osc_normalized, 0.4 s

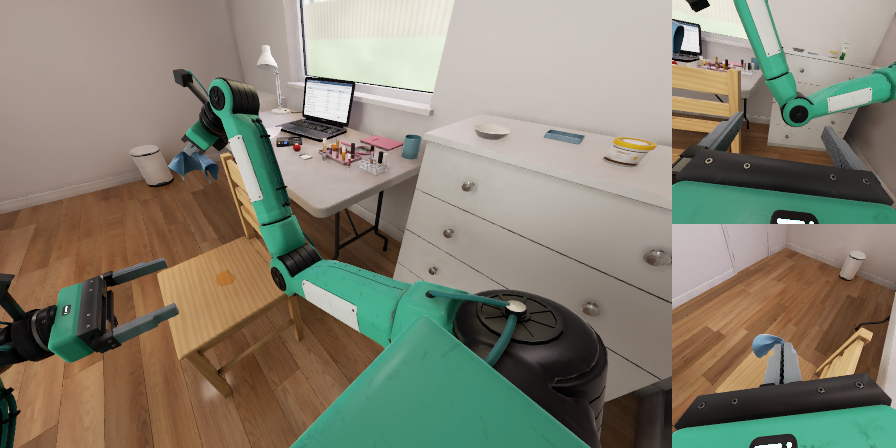R 783 -133 977, 71 43 -56, 63 -74 23, 2. L 496 23 852, -3 -100 -8, -100 3 -2, 110. Camera 121 -55 1178, 60 -50 -62, -64 -77 0

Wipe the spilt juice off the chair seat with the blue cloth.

[-0.032, 0.369, -0.430, -0.041, 0.065, 0.075, 0.99, 0.000, 0.002, 0.000, 0.000, 0.000, 0.000, -1.00]
